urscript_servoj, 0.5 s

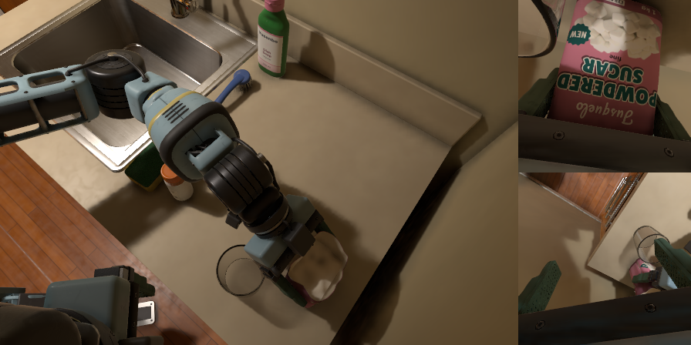R joints 144 16 -90 91 -60 97 -103, 431 -24 268, 0 0 -100, 0 100 0, 110. L joints 97 32 -70 92 66 -54 13, 646 61 89, 52 -52 -68, 71 71 0, 90. Torso joints 431. Camera 547 -14 611, 5 45 -89, 99 -11 0
servoj([2.5189, 0.2759, -1.5697, 1.5917, -1.0543, 1.6993, -1.7906]) # right
rq_move(0) # right
servoj([1.6962, 0.5590, -1.2262, 1.5989, 1.1593, -0.9468, 0.2279]) # left
rq_move(45) # left
set_torso([0.431])

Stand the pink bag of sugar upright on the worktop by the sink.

servoj([2.5204, 0.2778, -1.5685, 1.5974, -1.0532, 1.6984, -1.7866]) # right
servoj([1.7234, 0.5591, -1.2112, 1.6078, 1.1763, -0.9788, 0.2335]) # left
rq_move(63) # left
